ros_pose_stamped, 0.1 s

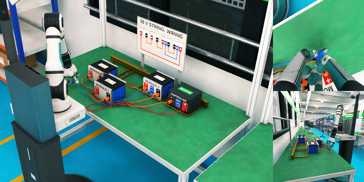R 410 350 53, 28 13 -95, 94 17 30, 12, tips 0 -12 147, -20 6 93, 5 13 143, -9 13 149, -26 -8 108. Base. Camera -841 -1497 1394, 60 59 -54, 71 -71 1
pose: {position: {x: 0.4095, y: 0.3496, z: 0.0525}, orientation: {x: 0.628, y: 0.762, z: 0.142, w: 0.069}}
gripper: {position: 0.0116}
thumb: {thumb_x: 0.0000, thumb_y: -0.0117, thumb_z: 0.1472}
index: {index_x: -0.0201, index_y: 0.0065, index_z: 0.0929}
middle: {middle_x: 0.0053, middle_y: 0.0126, middle_z: 0.1431}
ring: {ring_x: -0.0090, ring_y: 0.0132, ring_z: 0.1487}
little: {little_x: -0.0256, little_y: -0.0081, little_z: 0.1079}
base: {forward: 0.0000, left: 0.0000, turn_left: 0.000}

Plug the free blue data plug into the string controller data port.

pose: {position: {x: 0.4062, y: 0.3477, z: 0.0559}, orientation: {x: 0.626, y: 0.756, z: 0.149, w: 0.118}}
gripper: {position: 0.0000}
thumb: {thumb_x: 0.0000, thumb_y: -0.0007, thumb_z: 0.1442}
index: {index_x: -0.0202, index_y: 0.0065, index_z: 0.0929}
middle: {middle_x: 0.0030, middle_y: 0.0021, middle_z: 0.1376}
ring: {ring_x: -0.0077, ring_y: 0.0074, ring_z: 0.1464}
little: {little_x: -0.0255, little_y: -0.0081, little_z: 0.1084}
base: {forward: -0.0001, left: -0.0002, turn_left: 0.000}
